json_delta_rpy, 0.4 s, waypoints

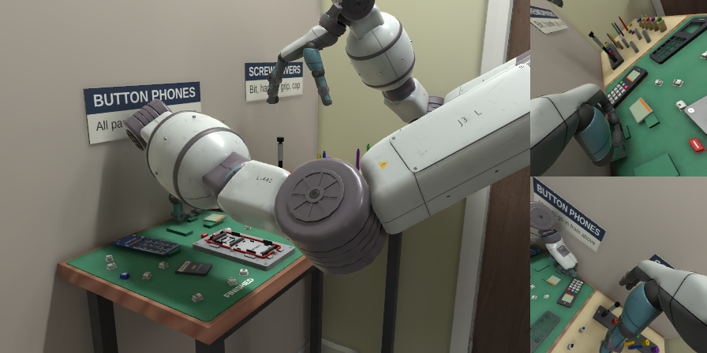R 711 -82 1058, 0 0 -100, 100 0 0, 119, tips 21 -14 152, 30 130 154, 6 130 155. L 871 149 804, 18 -2 -98, 1 100 -1, 5, tips 24 -40 133, 26 -77 136, 9 -54 93. Camera 254 901 1146, 47 -84 -25, -87 -49 -1

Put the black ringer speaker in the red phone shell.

{"right": {"position": {"x": -0.1, "y": 0.1, "z": -0.2}}, "left": {"position": {"x": 0.0, "y": 0.1, "z": -0.2}, "grip": 0.00, "thumb": {"thumb_x": 1.0, "thumb_y": -1.3, "thumb_z": -1.7}, "index": {"index_x": 1.2, "index_y": 4.9, "index_z": -1.4}, "middle": {"middle_x": 0.0, "middle_y": 1.0, "middle_z": -4.0}}}
